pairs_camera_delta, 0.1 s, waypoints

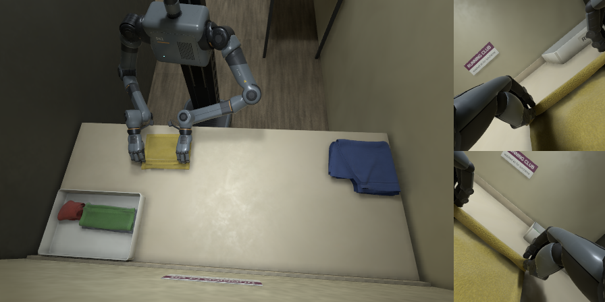R -441 40 1248, 7 74 67, 4 67 -74, 0, tips 17 42 122, 25 59 125, 6 58 124, -13 53 121. L -229 43 1243, 1 74 67, 8 -67 74, 0, tips 18 -42 122, 25 -60 125, 6 -57 125, -13 -53 121. Base. Camera 1196, -4 -39 -92

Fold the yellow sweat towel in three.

R: position x=+0 y=-1 z=+3 rotation rx=+1.6 ry=+0.1 rz=-0.1 grip=+17 thumb thumb_x=+0 thumb_y=-14 thumb_z=+3 index index_x=+1 index_y=+6 index_z=+0 middle middle_x=+0 middle_y=+7 middle_z=+0 ring ring_x=-1 ring_y=+10 ring_z=+0 | L: position x=+0 y=+0 z=+2 rotation rx=+1.4 ry=-0.1 rz=+0.0 grip=+17 thumb thumb_x=-1 thumb_y=+15 thumb_z=+3 index index_x=+0 index_y=-5 index_z=+0 middle middle_x=+0 middle_y=-7 middle_z=+0 ring ring_x=-1 ring_y=-11 ring_z=+0 | base forward=+0 left=+0 turn_left=+0.0
